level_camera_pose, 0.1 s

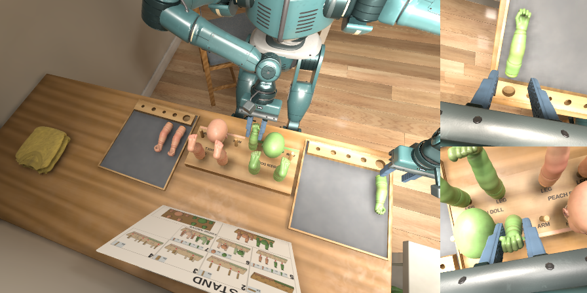R 54 623 345, -15 90 -41, -94 -1 33, 28. L 444 658 212, 0 100 -1, -95 0 32, 46. Base. Camera 755, -8 90 44, 100 8 0
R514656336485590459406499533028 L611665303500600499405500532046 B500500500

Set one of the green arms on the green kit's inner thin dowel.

R514657336485590459406499533000
